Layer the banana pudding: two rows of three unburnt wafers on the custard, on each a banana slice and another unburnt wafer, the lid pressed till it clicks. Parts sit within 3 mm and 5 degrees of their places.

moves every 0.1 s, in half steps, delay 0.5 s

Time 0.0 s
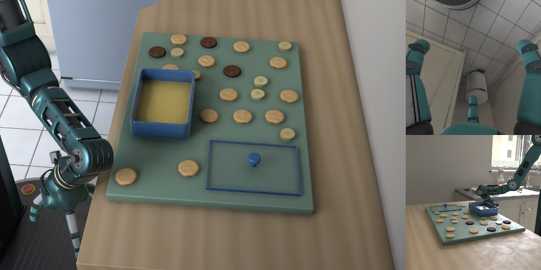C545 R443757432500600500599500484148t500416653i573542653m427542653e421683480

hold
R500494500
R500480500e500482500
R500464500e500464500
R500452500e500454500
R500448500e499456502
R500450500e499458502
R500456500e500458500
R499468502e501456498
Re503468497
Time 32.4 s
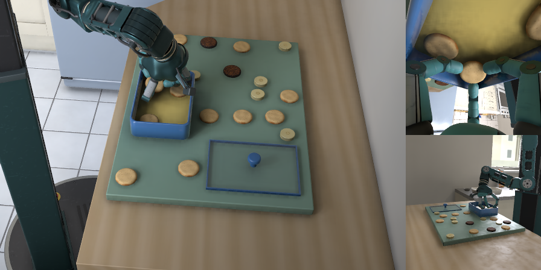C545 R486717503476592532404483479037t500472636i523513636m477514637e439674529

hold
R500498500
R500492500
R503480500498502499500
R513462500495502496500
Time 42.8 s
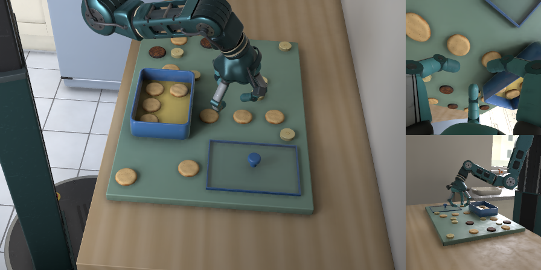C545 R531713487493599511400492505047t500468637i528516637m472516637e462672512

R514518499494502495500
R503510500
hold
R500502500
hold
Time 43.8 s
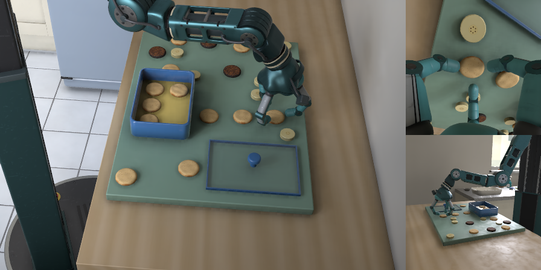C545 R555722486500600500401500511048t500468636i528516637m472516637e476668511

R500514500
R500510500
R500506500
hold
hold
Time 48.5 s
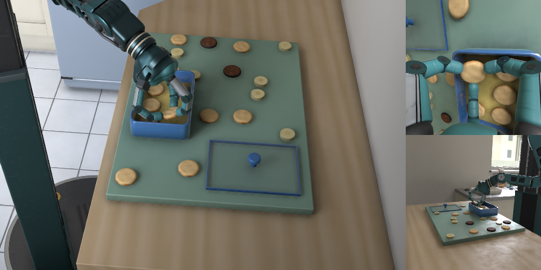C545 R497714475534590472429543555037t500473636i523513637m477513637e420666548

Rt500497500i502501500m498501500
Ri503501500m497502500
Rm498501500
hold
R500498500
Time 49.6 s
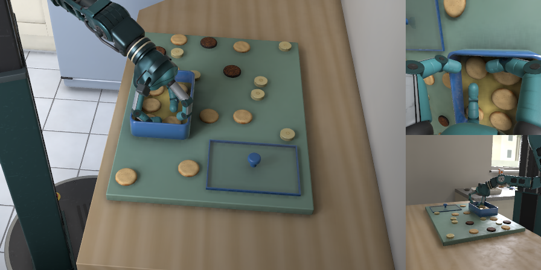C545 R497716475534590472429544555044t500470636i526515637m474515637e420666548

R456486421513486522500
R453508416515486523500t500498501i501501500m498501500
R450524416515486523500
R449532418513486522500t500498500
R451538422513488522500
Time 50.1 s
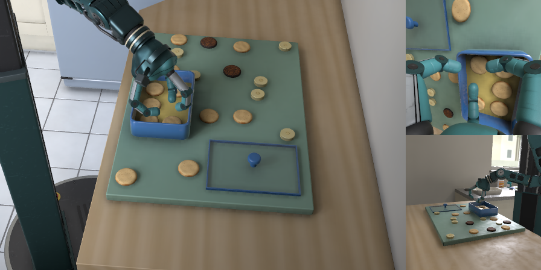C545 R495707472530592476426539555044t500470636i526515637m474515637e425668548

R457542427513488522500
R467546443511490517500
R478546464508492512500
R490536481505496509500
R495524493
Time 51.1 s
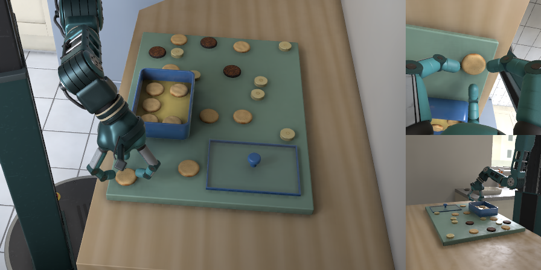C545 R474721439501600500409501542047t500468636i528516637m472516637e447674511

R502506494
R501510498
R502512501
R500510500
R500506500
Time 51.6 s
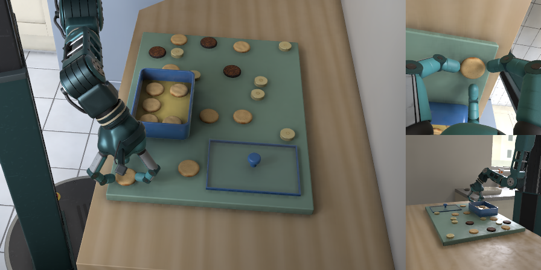C545 R474722438500600500409500542047t500468636i528516637m472516637e447674510

hold
hold
Rt500505500i495497500m504498500
hold
Rt500504500
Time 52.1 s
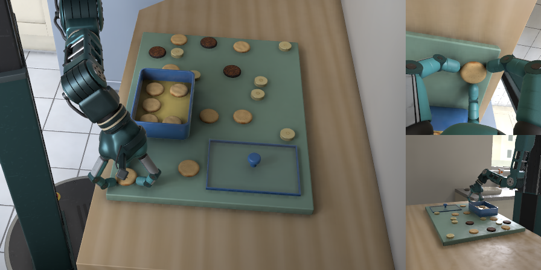C545 R475725438500600500409500542047t500468636i528516637m472516637e447674510

Rt500505500i495497500m505497500
Rt500505500i495497500m505497500
Rt500499500i499499499m501499499
Rt500501498i496498496m504498496
Rt500502497i494497495m506497495
R500496500i495497497m505497497
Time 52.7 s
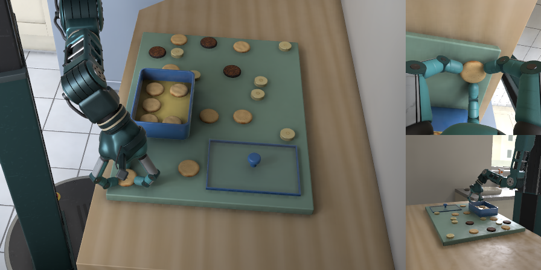C545 R475725438500600500409500542038t500472636i523513637m475514637e447674510

R500490500t500501500i496498498m504498498
R502478504498498499500
R504464508498496496500t500501501i497498499m503498499
R509454526496494489500t500502500
R520452551495490481500t500501501i500500502m500500502
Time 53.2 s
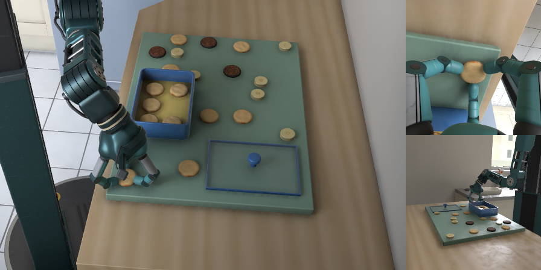C545 R475725438501600500409500542037t500474635i523513637m476514636e447674510

R529460574495490478500t500504501i497499502m502499502
R536468585494490479500t500504501m503498502
R527480567496492486500t500505500i496498500m504498500
R514492530498496493500t500505500i495497500m505497500
Rt500504500i495497500m505497500
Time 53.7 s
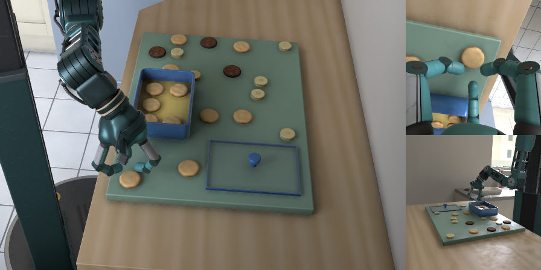C545 R476716441506600498408506539029t500476636i518511635m480511635e447674512

Rt500504500
Rt500504500i495497500m505497500
Rt500504500i495497500m505497500
Rt500504500i495497500m505497500
Rt500505500i495497500m505497500
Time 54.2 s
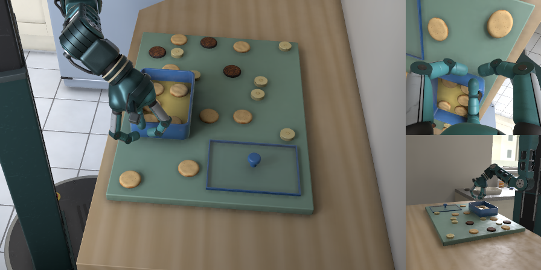C545 R483710456519598494407520532018t500482636i514508637m484509637e444674527

Rt500505500m505497500
Rt500502500i499500499m502499499
R500496497t500494500i507504499m494504499
R498488496500500503500t500488500i512507498m489506498
R496488483500498506500t500484500i516509499m484509499
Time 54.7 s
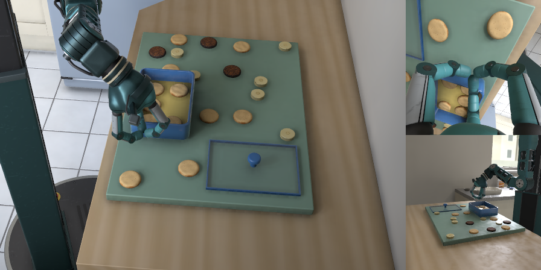C545 R483710455519598495407520532004t500488637i507504637m491505637e444674527

R490496465502496510500t500483500i517510500m484509500
R483518446504494517500m488507500
R480542434505494519500
R482554438503494518500
R484548450503496515500t500499500
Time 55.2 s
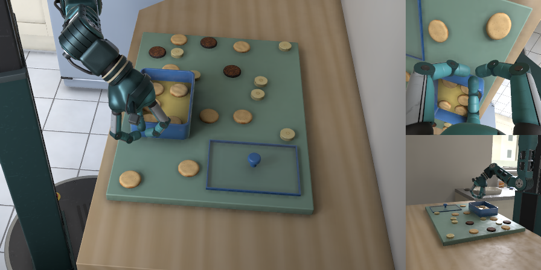C545 R483709455518598495407518532016t500482637i514508636m486508636e444674526

R489536467502498510500
R494524485500498506500
R497516495
hold
R500500500
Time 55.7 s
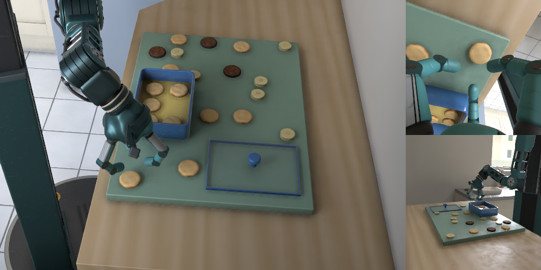C545 R478717441504600499404504528048t500468637i528516637m472516636e447674511

hold
hold
hold
R502500494
R503500490
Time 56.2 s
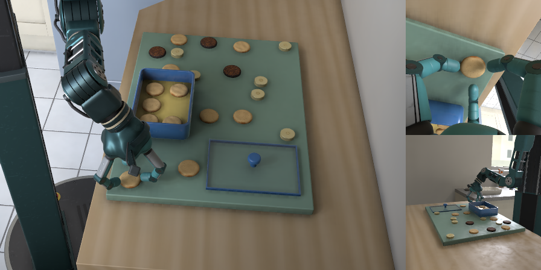C545 R476722437500600500404500527048t500468637i528516637m472516636e448673507

R502506491
R500512497
R500512500
R500510500
hold
hold
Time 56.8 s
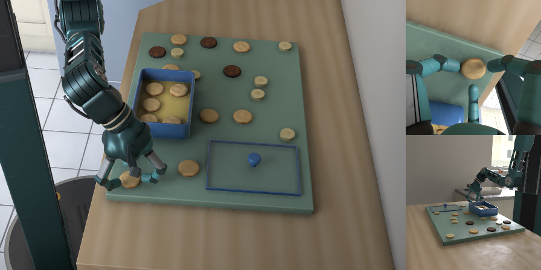C545 R477722436500600500404500527048t500468637i528516637m472516636e448673506

hold
Rt500505500i496497500m504497500
hold
hold
Rt500506500i496497500m504498500
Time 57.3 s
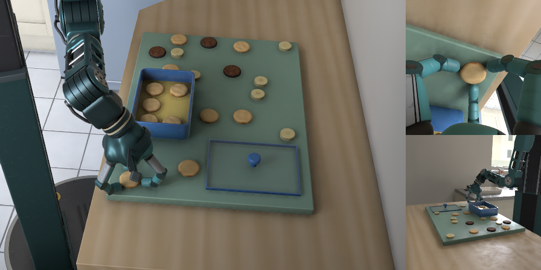C545 R477725436500600500404500527048t500468637i528516637m472516636e448673506

Ri496497500m504498500
Rt500499500i496497500m500500501
Rt500499499i498499499m502499499
Rt500501498i496498497m505497497
R500500500i496498497
R500494500t500503499i496498498
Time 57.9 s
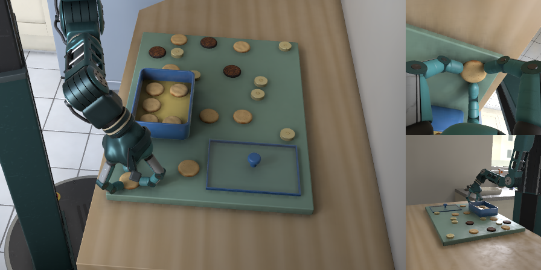C545 R477724436500600500404500527037t500474637i523514637m476514637e448673506

R502480504t500503499m503498499
R505462509i498499500m502499500
R511454527500500497500t500502500i498499500m502499500
R519454552499498489500t500502501i498499502m502499502
R526460574495496481500t500503502i498499502m502499502
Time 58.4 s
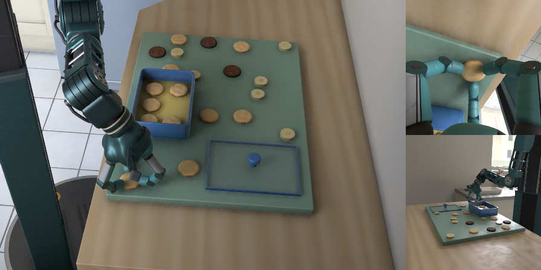C545 R477724436500600500404500527032t500475636i520512635m479512635e448673505

R530468588495494475500t500504501i497499502m502499502
R532476592495494472500t500504501i496498501m504498501
R533480591495494472500t500504500i496498500m504498500
R533484591495494472500t500504500i495497500m504497500
R533486591495494472500t500504500i495497500m505497500
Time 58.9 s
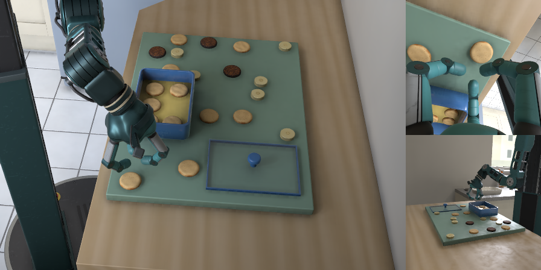C545 R479715441503600499404504526025t500478635i517510635m482510635e447674510

R533490591495496472500t500504500i495497500
R533494591495496472500t500504500i495497500m505497500
R530500585496494473500t500505500i495497500m505497500
R524506567497496482500t500505500i495497500m505497500
R517512545499498489500t500505500m505497500
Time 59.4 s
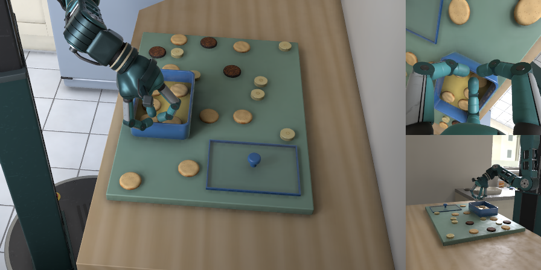C545 R489708467529595494407530520013t500484637i512507637m487508637e442673534

R511516525t500505500m504498499
R505514509t500502498i495497496m505497496
Rt500503497i494497495m506497495
R500502500t500503497
hold
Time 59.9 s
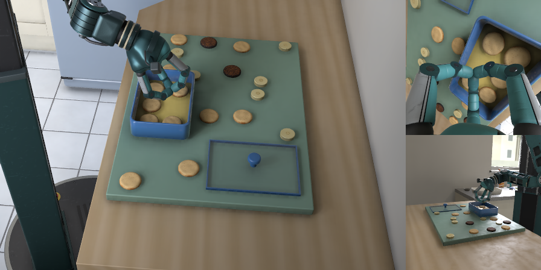C545 R497708488548587491414549515000t500491637i507504638m492504638e433666556

hold
R498492496t500501499i497498497m504498497
R496486489t500491500i507504498m494504498
R490484468500500506500t500483501i518510499m483510499
R481488448501500511500t500481500i521512499m480512499
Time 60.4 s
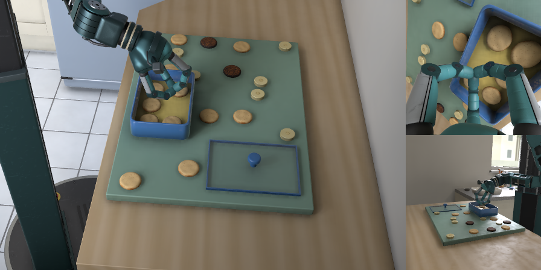C545 R498710490549587492415550515000t500492637i507504638m493504638e430665558

R471496423503500521500t500483500
R466504406505500528500
R463508398506500534500
R461512397506500534500
R463516398504500532500
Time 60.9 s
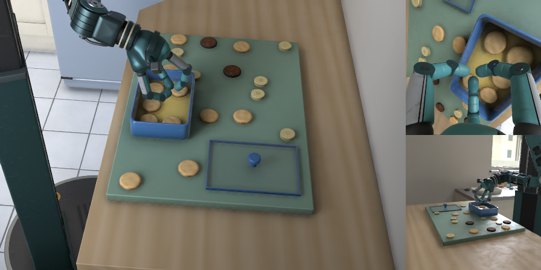C545 R497707486547588492414548515020t500481637i515509637m484509637e433666557

R463520401504500532500
R465526402504500532500
R466532406504500529500
R474538426502500520500
R480540449501500511500
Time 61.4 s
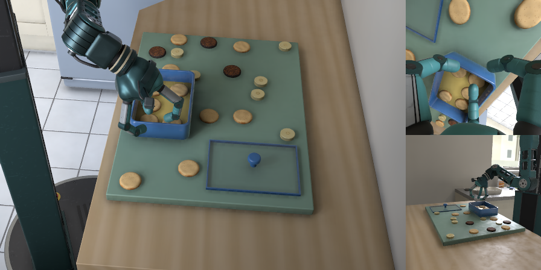C545 R487709461524597496404524516048t500468637i528516637m472516637e443674532

R488534474
R495524491
R499512502
R500504503
hold
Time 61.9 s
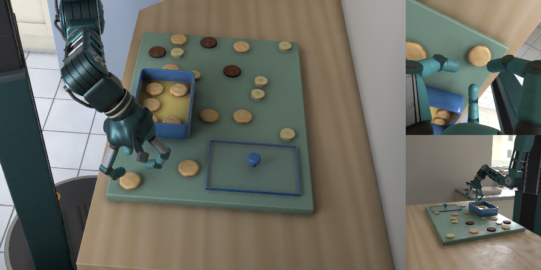C545 R478718439501600501401501517048t500468637i528516637m472516637e448673506

hold
R504500493
R506502487
R503506490
R501510496
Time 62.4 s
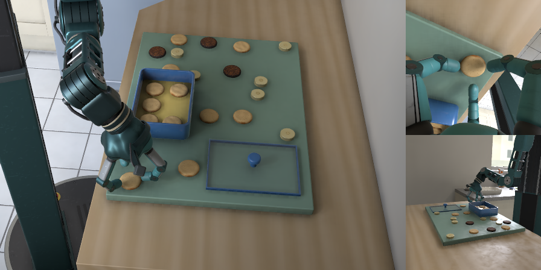C545 R477722437500600500401500517048t500468637i528516637m472516637e448672504

R500512500
R500510500
hold
hold
Rt500502500i498499500m503498500
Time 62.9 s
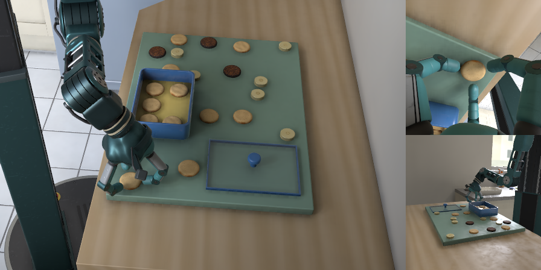C545 R477723435500600500401500517048t500468637i528516637m472516637e448672502

Rt500505500i496498500m505497500
Ri496497500
Ri496497500m505497500
Rt500505500i496497500m505497500
Rt500500499i496497500m500500499
R500502500t500501499i498499499m501499499
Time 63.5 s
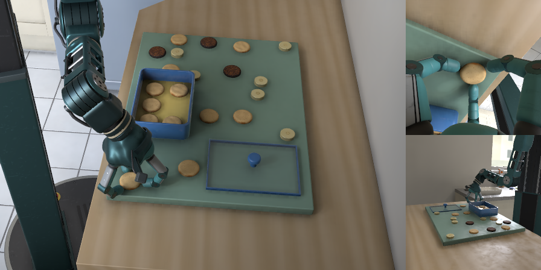C545 R477724435500600500401500517047t500468637i528516637m473516637e448672502

Rt500502498i496498497m504498497
R502502501m505497498
R502496501
R500488503i498499499m503498499
R502472507t500502500i498499500m502499500
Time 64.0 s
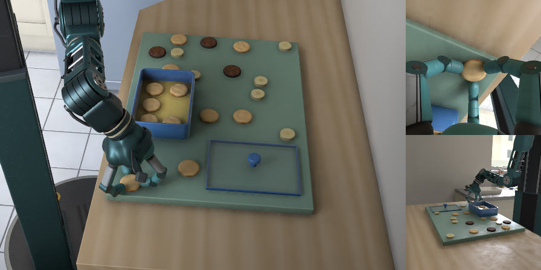C545 R477724435500600500401500517036t500473637i523513637m478513637e448672502

R506456515498500499500t500502500i498499500m502499500
R515452541499500492500t500501501i500500502m500500502
R523456566499500483500t500504501i498499502m503499502
R529464584497500476500t500504501i498499502
R525476573497500479500t500505500i496498500m504498500
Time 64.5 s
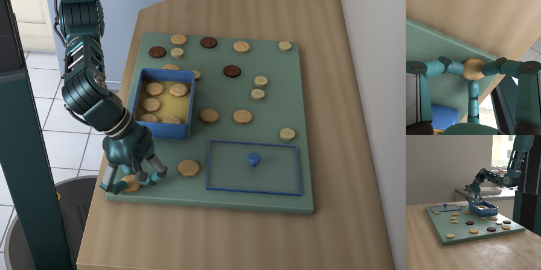C545 R477723435500600500401500517029t500475635i520511634m482511635e448672502

R513490540t500504500i496498500m505497500
R505498509t500504500i496498500
Rt500504500i496498500m504497500
Rt500504500i496498500m505497500
R500500500t500504500i496498500
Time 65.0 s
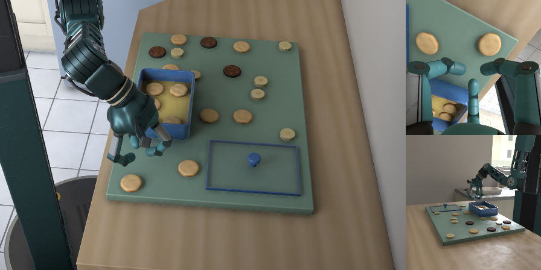C545 R482712447510599498402510517024t500479636i518510636m484509637e447674514

Rt500504500i496498500m505497500
Rt500504500i496498500m505497500
Rt500504500i496498500
Rt500498500i502501500m495503499
R498494496t500492500i507504500m490506499
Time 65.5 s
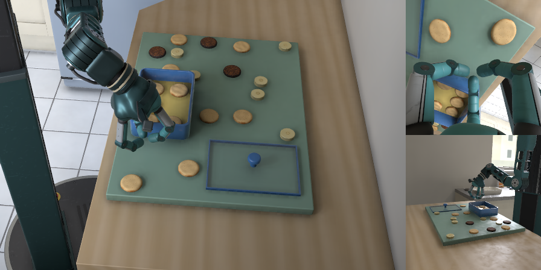C545 R484711452515599498403515517011t500485636i513507636m490506637e446674519

R498488493500500503500t500486500i512507499m485509499
R492490478500500506500t500483502i515509500m483510500
R487500460502500510500t500485500i514508500m486508500
R481524442503500513500
R479546435503500515500
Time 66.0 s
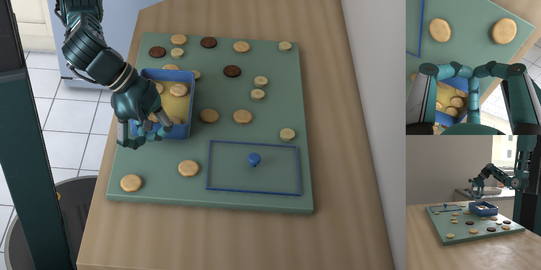C545 R484711452515599498403515517002t500490637i509505637m494504637e446674519

R479554441501500514500
R483546455501500511500
R491532474
R496520489500500503500
R500512497499500502500
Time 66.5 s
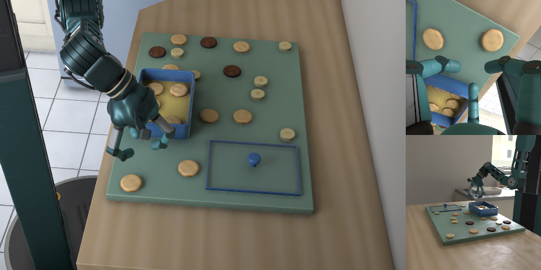C545 R481711445509600499402509517044t500469637i526515636m474515636e447674510

hold
R500500500
hold
hold
R501500496
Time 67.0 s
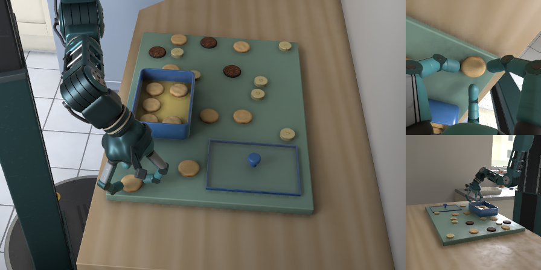C545 R477722435500600501401500517048t500467636i528516636m472516636e448672502

R502500494
R502504494
R503508497
R500510500
R499510502
R499506502
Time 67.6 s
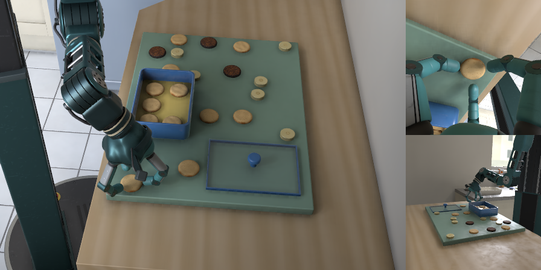C545 R477722434500600500401500517048t500467636i528516636m472516636e449672502

hold
Rt500502500i498499500m502499500
Rt500505500i496497500m504498500
hold
Ri496497500m504498500
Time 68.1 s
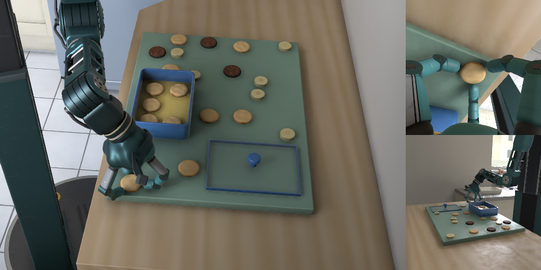C545 R478724433500600500401500517048t500467636i528516636m472516636e449672501

Rt500505500i496497500m504498500
Ri496497500m504498500
Rt500499500i499500500m501500500
Rt500500499i497498498m503498498
Rt500501498i496498497m504498497
R500496500m504498498
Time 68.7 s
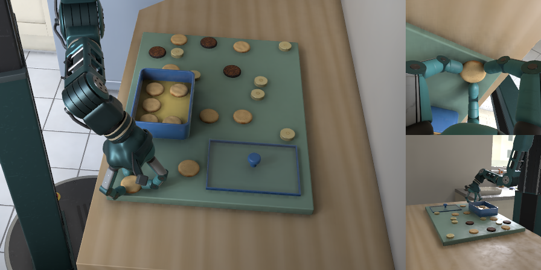C545 R478724433500600500401500517038t500472636i523513636m476514636e449672501

R502488501t500503499i496498499m504498499
R503472505
R506458515t500502500i498499500m502499500
R512452539499500492500t500500501i501500502m499501502
R521454565497500485500t500503501i498499502m502499502
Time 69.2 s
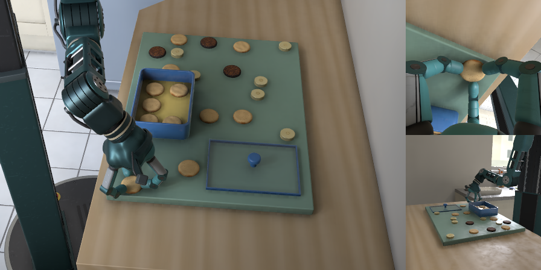C545 R478724433500600500401500517033t500474636i521512635m479512635e449672501

R527464586498500477500t500504501i498499502m502499502
R525478573498500480500t500505501i496498501m504498501
R513492537499500489500t500505500i496497500m504498500
Rt500504500i495497500m504497500
Rt500504500i495497500m505497500
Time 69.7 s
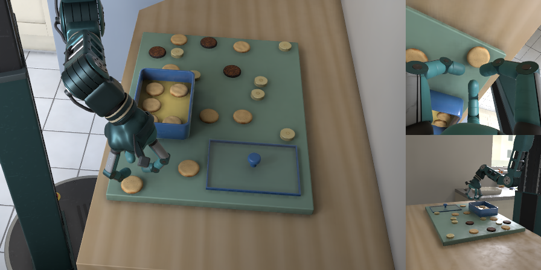C545 R480715439504600499401504517027t500476635i518510635m482511635e448672504

R500500497t500504500i495497500
Rt500504500i495497500m505497500
Rt500504500i495497500m505497500
R500500503t500504500i495497500m505497500
Rt500504500m505497499
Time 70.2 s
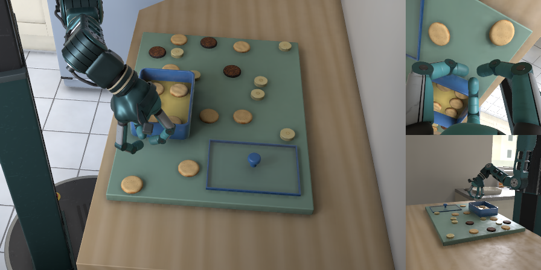C545 R484711450514599498402514516015t500483636i513507637m487508637e446674517

Rt500499500i504502499m497502499
R500494497t500493500i509505498m492505498
R498488493500500503500t500487501i513508499m487507499
R492490478500500506500t500483500i516509500m484509500
R487500463501500508500t500484501i515509500m486508500
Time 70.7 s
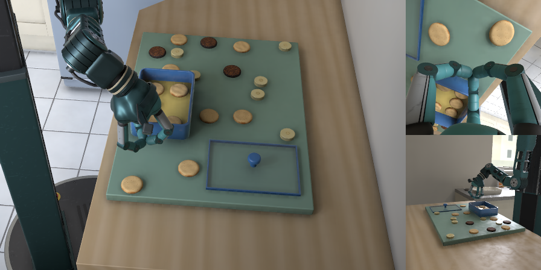C545 R484711450514599498402514516002t500489636i507504638m492504638e446674517

R483524446503500513500t500489501
R479546438503500515500
R481552445503500513500t500498500
R484544457499500510500t500500498
R491532474499500507500
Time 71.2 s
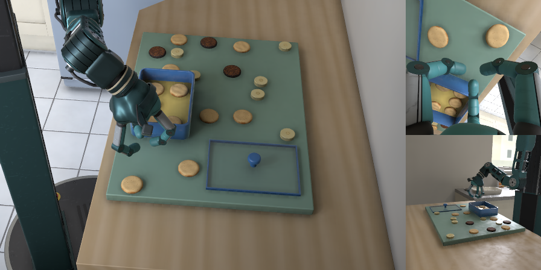C545 R483710447512599498402512516031t500475637i520512637m479512636e447674514

R496522489
R500510497
hold
hold
R503500497
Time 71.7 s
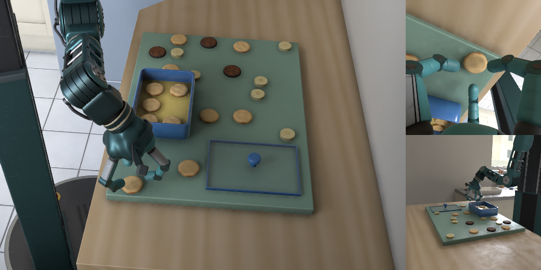C545 R478720434501600500401501517048t500467637i528516636m473516636e448672502

R504502495
R503506497
R500510500
R500510500
R500508500
hold
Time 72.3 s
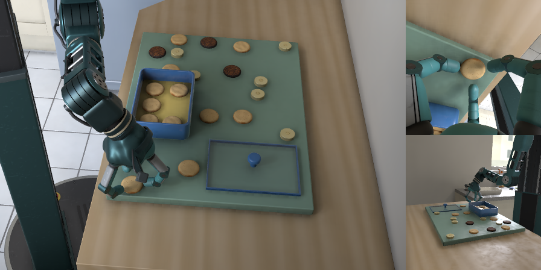C545 R478722433500600500401500517048t500468636i528516636m473516636e449672501

R500502500
Rt500502500i497498500m502499500
Rt500505500i495497500m504498500
hold
Ri496498500m504498500
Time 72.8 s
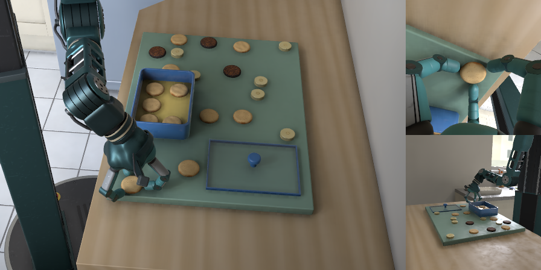C545 R478724433500600500401500516048t500468636i528516636m473516636e449672500

Rt500504500i496498500m504498500
Rt500504500i496498500m504498500
Rt500499500i499500500m501500500
Rt500500499i497498498m503498498
Rt500501498i496498497m504498497
R500496500t500502499m504498498
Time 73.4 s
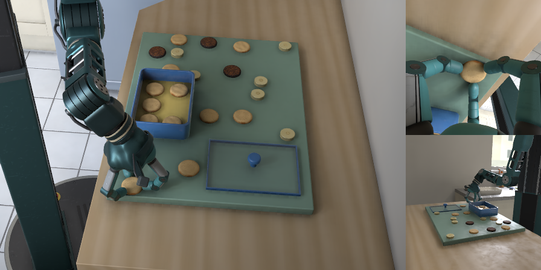C545 R478725433500600500401500517038t500472636i524514636m476514636e449672500

R500486503t500503500i496498499m504498499
R502470507
R506456518t500502500i498499500m502499500
R514452543499500492500t500501501i501500502m499500502
R523456569499500483500t500504501i498499502m502499502
R525466579497500479500t500504501i498499502m502499502
